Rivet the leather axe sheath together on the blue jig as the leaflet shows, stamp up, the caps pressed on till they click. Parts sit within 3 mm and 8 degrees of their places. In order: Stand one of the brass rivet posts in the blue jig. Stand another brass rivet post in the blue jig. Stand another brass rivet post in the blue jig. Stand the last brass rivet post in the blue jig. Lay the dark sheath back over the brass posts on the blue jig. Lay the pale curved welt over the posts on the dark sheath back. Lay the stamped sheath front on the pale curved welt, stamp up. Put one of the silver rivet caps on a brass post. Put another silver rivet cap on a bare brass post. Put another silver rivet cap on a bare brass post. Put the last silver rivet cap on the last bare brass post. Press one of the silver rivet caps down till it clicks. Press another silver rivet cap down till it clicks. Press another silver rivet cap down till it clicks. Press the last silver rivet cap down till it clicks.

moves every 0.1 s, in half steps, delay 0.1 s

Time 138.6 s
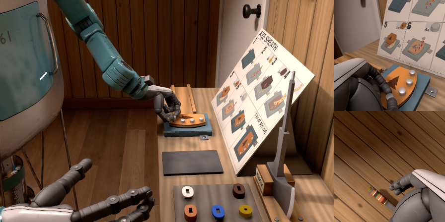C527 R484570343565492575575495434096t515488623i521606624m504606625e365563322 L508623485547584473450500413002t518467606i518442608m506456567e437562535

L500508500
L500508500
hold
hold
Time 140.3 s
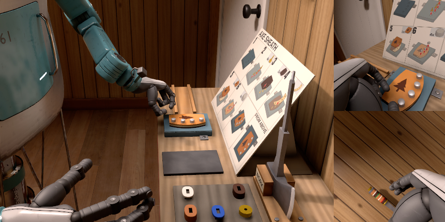C527 R484570343565491575575495434096t515488623i521606624m504606625e365563322 L502617488547584473450500413013t517473606i517434608m506457571e435558539

L483496509m500500502
hold
hold
hold
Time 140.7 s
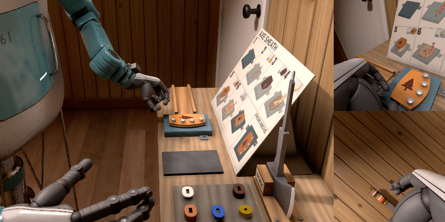C527 R484570343565491575575495434096t515488623i521606624m504606625e365564322 L499616490547584473450500413013t517473606i517433608m506457574e434554542

Lt504498501i500497502m500500501
Lt525486502i498485509m499500514
Lt543468496i500455508m498471546
Lt544451482i506436493m497418544
Lt523444470i507443481m499398514
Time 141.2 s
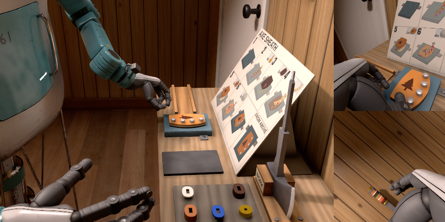C527 R484570343565492575575495434096t515488623i521606624m504606625e365564322 L499616490547584473450500413011t541461609i516415617m505455594e434554542

Lt497451468i509468482m500423486
Lt487470480
Lt491488492i502502502m501493494
Lt497505505i495523519m500521513
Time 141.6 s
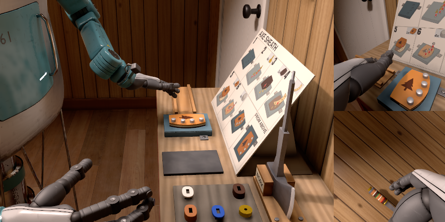C527 R484570343565492575575495434096t515488623i521606624m504606625e365564322 L499616490547584473450500413029t562400575i525358599m504354609e434554542

Lt495521512i491555529m499569514
Lt485535513i493579521m501596481
Lt472544503i497566508m502576454
Lt471538497i500538498m503535455
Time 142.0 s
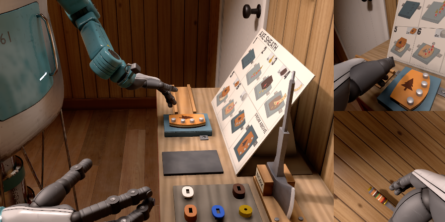C527 R484570343565492575575495434096t515488623i521606624m504606625e365564322 L499616490547584473450500413000t548422588i516424629m504440610e434554542

Lt480524494i500514497m501507478
Lt489512495i500505499m500501493
Li500503499m500500497
L501498499504502501500t497503498i501504499
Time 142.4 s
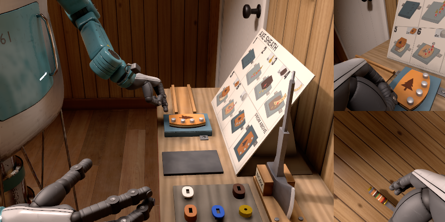C527 R484570343565492575575495434096t515488623i521606624m504606625e365564322 L499616490547584473450500413000t524453582i517447626m506456576e434554542

L507498495513504504500i501504499
L511498491523508508500i500503499
L514498485537514510500
L515498484547520511500
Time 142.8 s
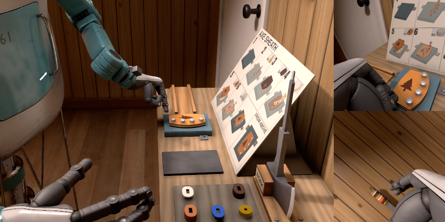C527 R484570343565492575575495434096t515488623i521606624m504606625e365564322 L500616489544587479447506415000t521456580i517452625m506456574e436557540

L516498482551520509500
L515500484551520506500
L513502482551520504500e531526461
L512506484543516501500
